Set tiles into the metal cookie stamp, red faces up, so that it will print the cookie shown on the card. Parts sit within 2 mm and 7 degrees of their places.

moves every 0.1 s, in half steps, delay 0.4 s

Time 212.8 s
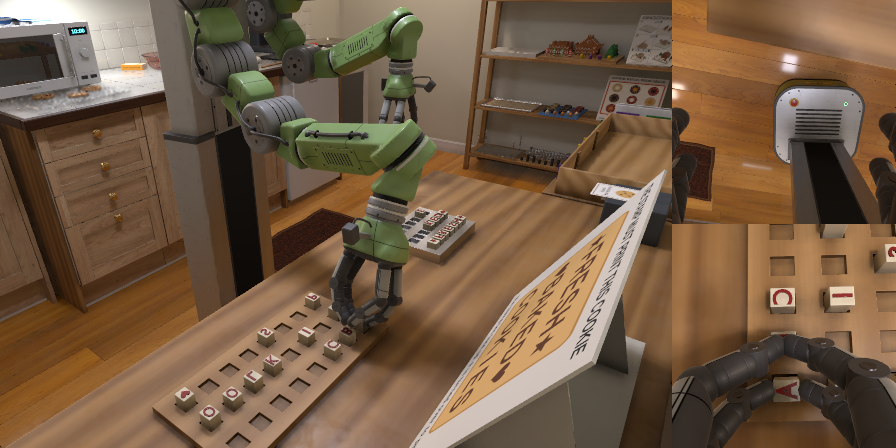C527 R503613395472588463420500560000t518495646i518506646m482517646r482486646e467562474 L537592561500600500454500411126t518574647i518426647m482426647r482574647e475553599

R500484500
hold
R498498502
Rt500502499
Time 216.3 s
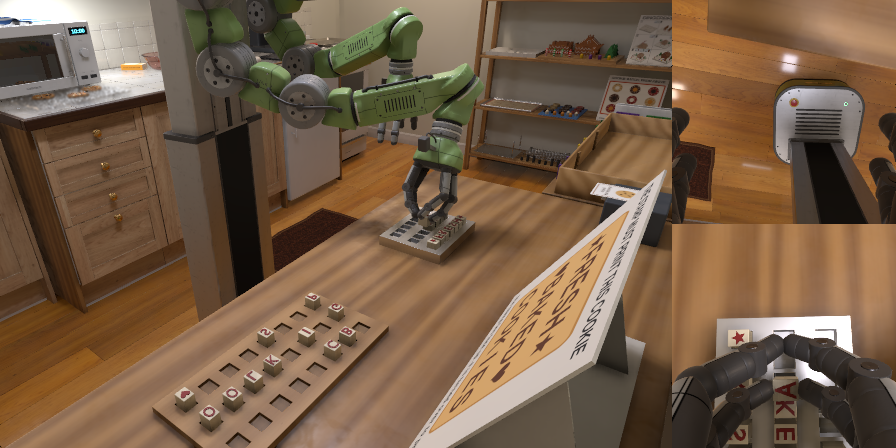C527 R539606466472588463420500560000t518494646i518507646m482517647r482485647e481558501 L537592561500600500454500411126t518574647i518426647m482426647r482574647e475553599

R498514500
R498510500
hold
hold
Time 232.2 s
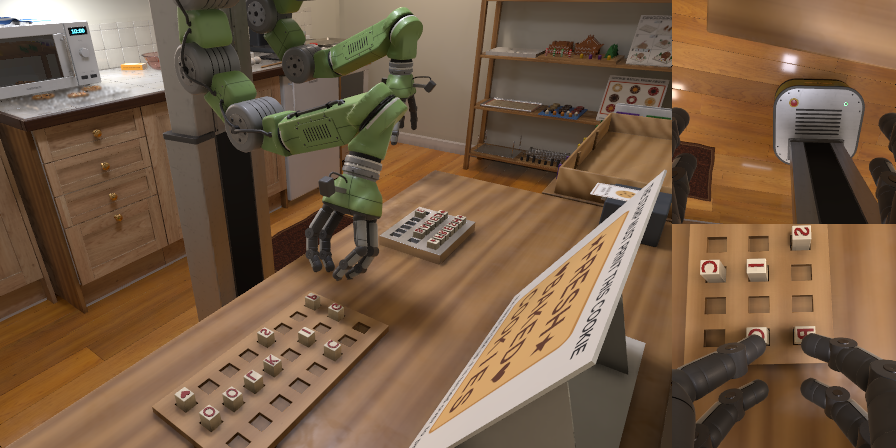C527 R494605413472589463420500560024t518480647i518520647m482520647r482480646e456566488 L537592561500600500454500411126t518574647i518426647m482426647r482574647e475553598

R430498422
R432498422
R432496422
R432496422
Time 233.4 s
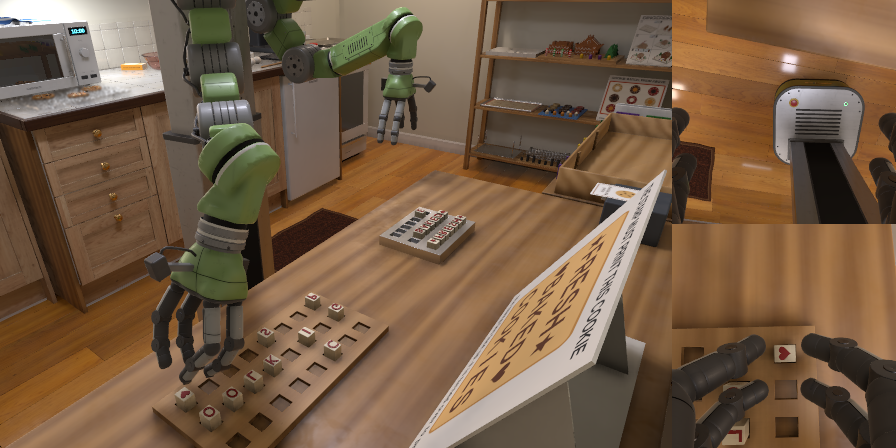C527 R449606363472589463420499560024t518480647i518520647m482520647r482480646e447560460 L537592560500600500454500411126t518574647i518426647m482426647r482574647e475553599

hold
hold
R500498504
R502498504
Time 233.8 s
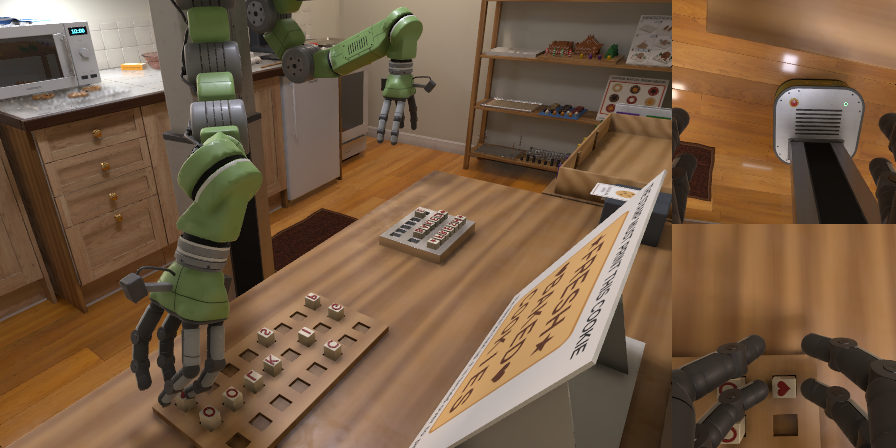C527 R446609359472589463420500560024t518480647i518520647m482520647r482480646e446559457 L537592560500600500454500411126t518574647i518426647m482426647r482574647e475553598

hold
hold
hold
R500506504
R500514504
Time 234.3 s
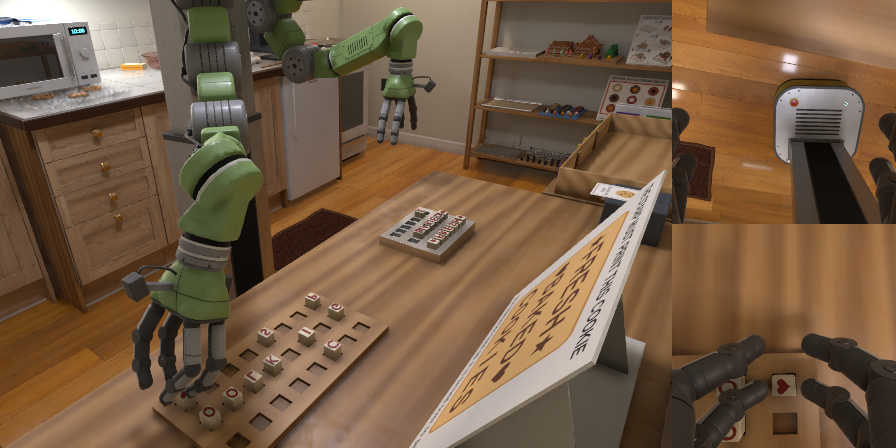C527 R446609359472588463420500560024t518480647i518520647m482520647r482480646e446559458 L537592560500600500454500411126t518574647i518426647m482426647r482574647e475553598

R500518502
R498516502t500503500i500497500m500496500r500502500
R498510502t500505500i500495500m500494500r500505500
R498506504t500505500
Rt500505500i500495500m500494500r500505500
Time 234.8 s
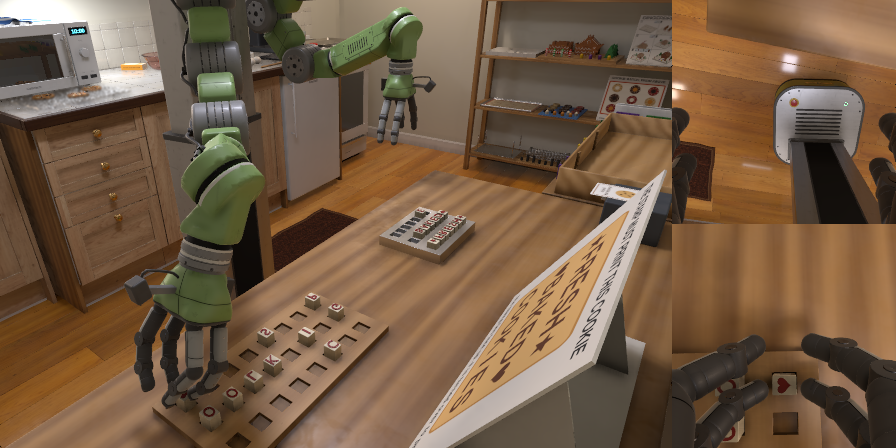C527 R446610360472588463420500560024t518480647i518520647m482520647r482480646e446560458 L537592560500600500454500411126t518574647i518426647m482426647r482574647e475553598

Rt500505500i500495500m500499499r500499500
R500498502t500505500i500495500
Rt500505500i500495500m500500499
Rt500505500i500495500
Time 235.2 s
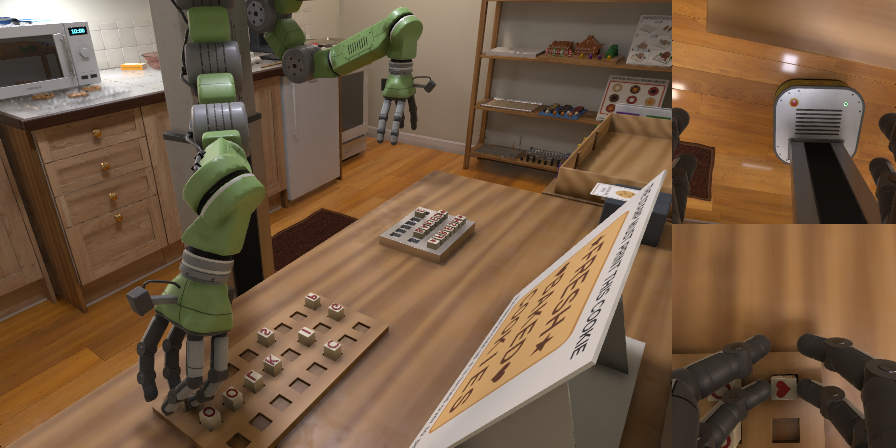C527 R446613359472588463420500560016t518484647i518516647m482516647r482483647e446560458 L537592560500600500454500411126t518574647i518426647m482426647r482574647e475553598

Rt500505500i500495500r500501500
Rt500504500i500495500
Rt500502499i500497499m500496499r500504499
Rt500505497i500492496m500491497r500510497
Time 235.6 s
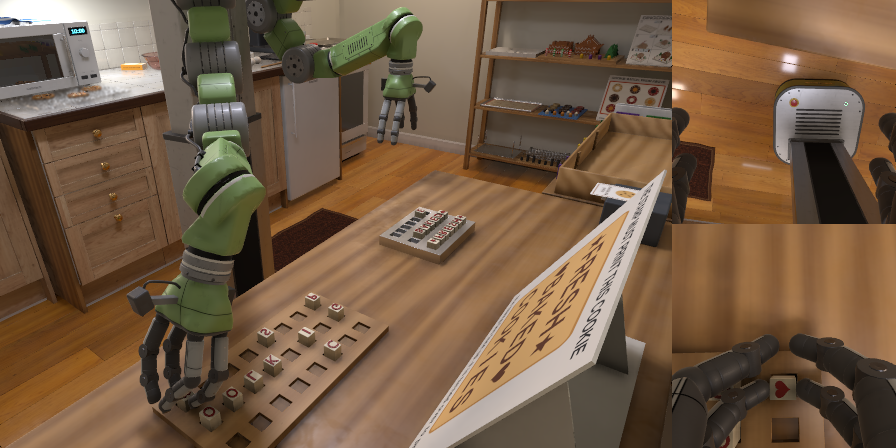C527 R446613359472588463420500560005t518490647i518511647m482516647r482481647e446560458 L537592560500600500454500411126t518574647i518426647m482426647r482574647e475553598

Rt500502498i500496497m500494498r500506498
R500494502
R500490502
R498482502
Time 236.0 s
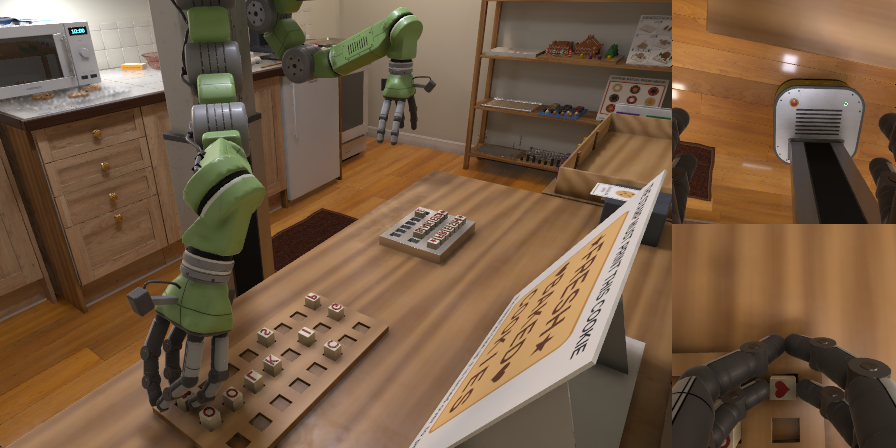C527 R446613359472588463420500560000t518494647i518508647m482516647r482482647e446560458 L537592560500600500454500411126t518574647i518426647m482426647r482574647e475553598

R498476504
R498472504
R500474502
hold
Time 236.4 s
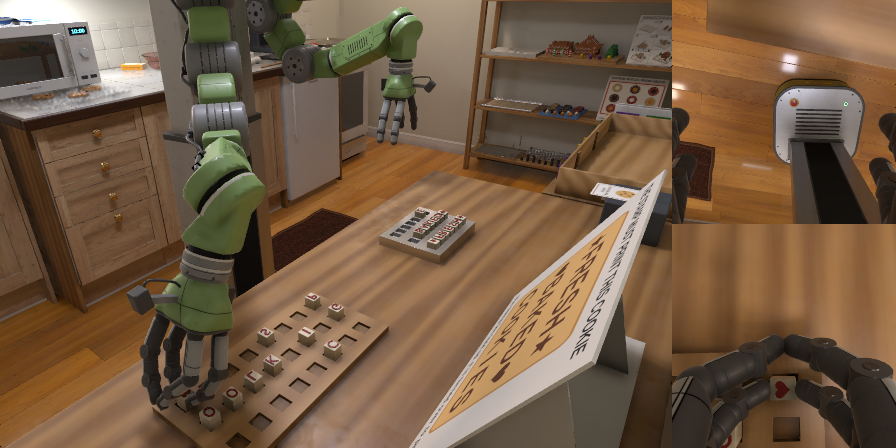C527 R446613359472588463420500560000t518494646i518507646m482515646r482483647e446560458 L537592560500600500454500411126t518574647i518426647m482426647r482574647e475553598

R500494502
hold
hold
R502488506
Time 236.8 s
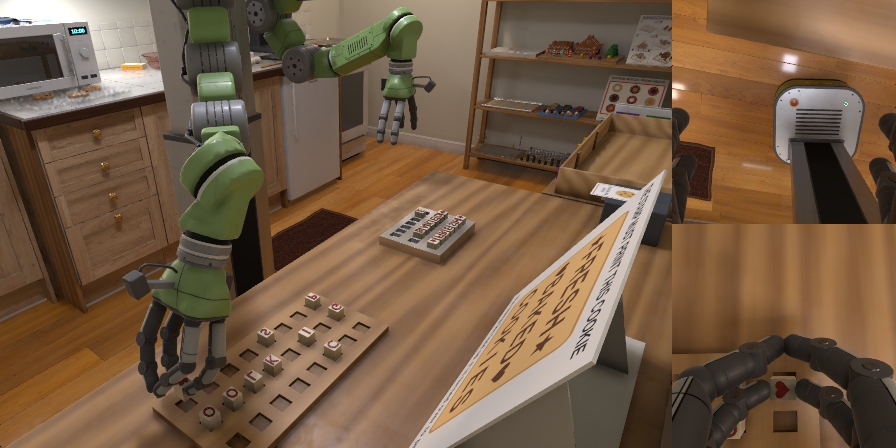C527 R446608360472588463420500560000t518494646i518507646m482515646r482483647e446559458 L537592561500600500454500411126t518574647i518426647m482426647r482574647e475553598

R508480514
R522478528
R536482546
R552486566
R566492580
